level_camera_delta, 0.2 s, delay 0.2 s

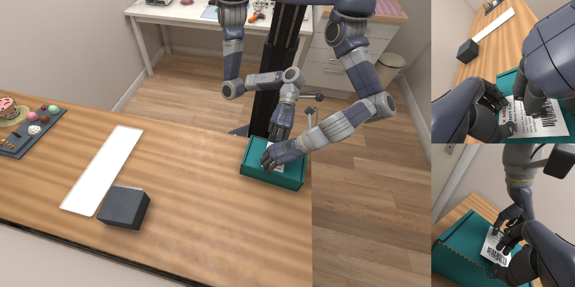R 230 613 451, -13 93 -35, -31 -38 -87, 22, tips 15 28 124, 23 66 126, 6 65 125, -10 41 66, -21 39 60. L 198 623 369, -1 100 0, 100 1 1, 28, tips 16 -26 124, 21 -69 125, 4 -69 125, -12 -70 122, -28 -72 109. Base. Camera 712, -1 81 59, 100 1 0

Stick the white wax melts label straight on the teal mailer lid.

R507493529500498499501t500500500i500500501m500500499l500500500 L501506500501500499502t500501501i499500500m500498501r500500500l500500500 B500500500
